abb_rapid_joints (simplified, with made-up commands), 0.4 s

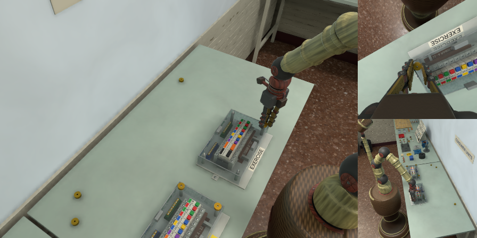R joints 47 -6 37 114 0 35 170, 307 -292 85, 0 -1 -100, 60 80 0, 23. Torso joints 244. Base. Camera 371 571 975, 23 -63 -74, -94 -34 0
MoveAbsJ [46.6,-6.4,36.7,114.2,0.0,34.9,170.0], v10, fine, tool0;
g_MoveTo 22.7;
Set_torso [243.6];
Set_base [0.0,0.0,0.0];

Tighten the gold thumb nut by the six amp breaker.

MoveAbsJ [46.8,-6.2,36.6,114.0,0.3,35.2,145.3], v10, fine, tool0;
g_MoveTo 32.9;
